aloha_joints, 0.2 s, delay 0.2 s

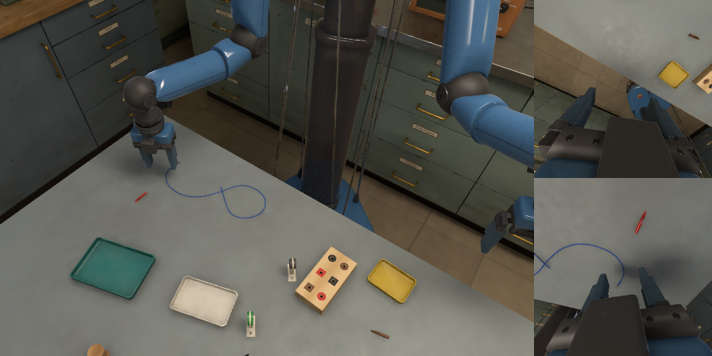R joints 30 -3 100 0 -97 -41, 371 -384 58, 0 0 -100, 19 -98 0, 55. L joints 26 19 96 0 -115 -26, 493 414 193, 0 0 -100, 0 -100 0, 94. Torso joints 830. Base. Camera 965 81 826, -62 -18 -77, -28 96 0
[0.448, 0.339, 1.671, 0.000, -2.010, -0.448, 1.00, 0.525, -0.057, 1.746, -0.001, -1.687, -0.717, 0.59, 0.830, 0.000, 0.000, 0.000]

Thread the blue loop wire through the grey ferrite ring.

[0.448, 0.339, 1.671, 0.000, -2.010, -0.448, 1.00, 0.535, -0.060, 1.624, -0.001, -1.565, -0.688, 0.21, 0.830, 0.000, 0.000, 0.000]
